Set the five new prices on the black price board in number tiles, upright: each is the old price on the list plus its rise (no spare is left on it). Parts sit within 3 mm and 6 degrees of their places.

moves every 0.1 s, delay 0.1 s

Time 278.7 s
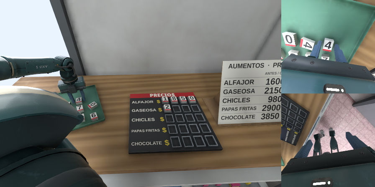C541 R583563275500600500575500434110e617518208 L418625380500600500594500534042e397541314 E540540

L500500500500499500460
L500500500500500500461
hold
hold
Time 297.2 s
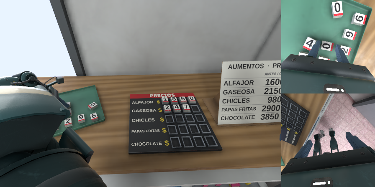C541 R583563275500600500575500434110e617518208 L413624360534593516543500410050e382546282 E540540

L500504500
hold
hold
L500500500500499500460
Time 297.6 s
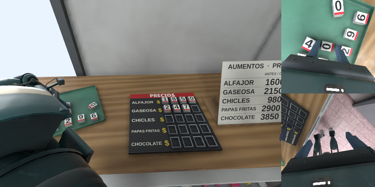C541 R583563275500600500575500434110e617518208 L413625360534593516543500410050e383546283 E540540

L500500500500499500460
L500500500500500500460
L500500500500500500462
hold
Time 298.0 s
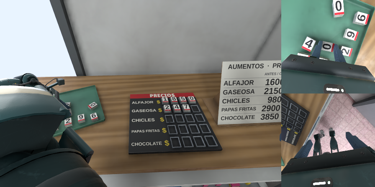C541 R583563275500600500575500434110e617518208 L413625360534593516544500410037e383546283 E540540

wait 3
L500495500
L500490500
L500486499
L501484499e499499495
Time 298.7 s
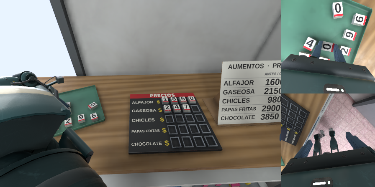C541 R583563275500600500575500434110e617518208 L413622360534593516544500410037e382545282 E540540

L508486500500501500500e500501499
L518490501500502500500
L534493502500503500500
L549493502500504500500
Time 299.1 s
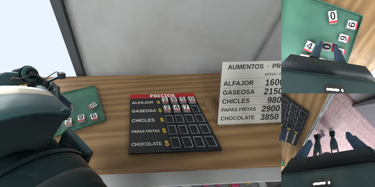C541 R583564275500600500575500434110e617518208 L419617360534593516542500409037e382545282 E540540

L558492503500505500500e505498524
L562493502500505500500e508500530
L563494502500505500500e511501534
L563494503500505499500
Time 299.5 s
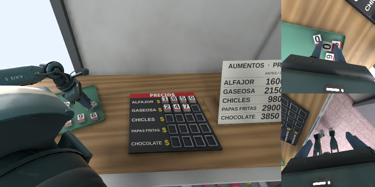C541 R583563275500600500575500434110e617518208 L444613361535593513535500406037e385542292 E540540

L563496503500505499500
L563499502500505499500
L563499502500505499500
L562499502500505500500
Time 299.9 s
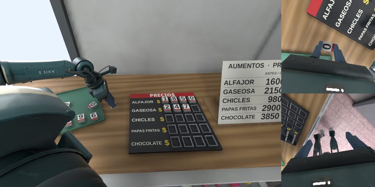C541 R583563275500600500575500434110e617518208 L472612362536593510528500404037e393542309 E540540

L562499502500505500500
L563499503500505499500
L562498503500505499500
L562499502500505500500e549500534
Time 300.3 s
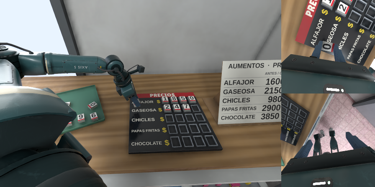C541 R583563275500600500575500434110e617518208 L499612363537593507521499402037e410543328 E540540

L562499502501505500500e552497530
L563499502501505500500
L562500502500504499500
L562502502500504499500
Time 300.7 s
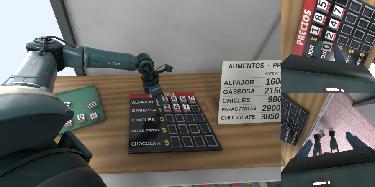C541 R583563275500600500575500434110e617518208 L527612363537593505513500401037e433543341 E540540

L562504503501505499500
L561505503501505500500
L556506502500504500500
L549506502500504499500
